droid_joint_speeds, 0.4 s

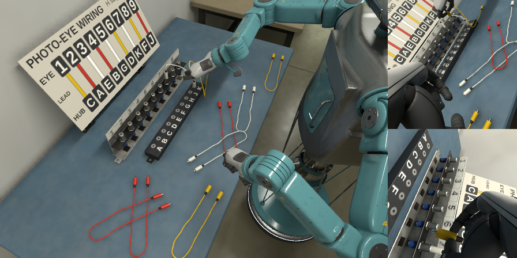R joints 80 26 -84 102 21 -75 22, 594 -95 178, 52 -46 -72, 70 71 4, 2, tips 16 34 106, 18 57 108, 6 45 63. L joints 13 60 9 124 82 -84 -14, 391 322 193, 0 0 -100, -70 71 0, 14, tips 17 -26 107, 17 -68 107, 6 -43 75. Torso joints 349. Base. Camera 455 705 909, 9 -59 -80, -99 -15 0

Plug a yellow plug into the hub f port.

[-0.24, -0.23, -0.30, -0.47, -0.77, 0.74, -0.12, 1.00, 0.003, 0.011, -0.008, 0.004, -0.010, -0.007, 0.000, 0.000, 0.000, 0.00, 0.00, 0.00, 0.00, 0.00, 0.00, 0.00, 0.85, 0.000, 0.000, 0.000, 0.000, 0.000, 0.000, 0.000, 0.000, 0.000, 0.001, 0.000, 0.000, 0.000]
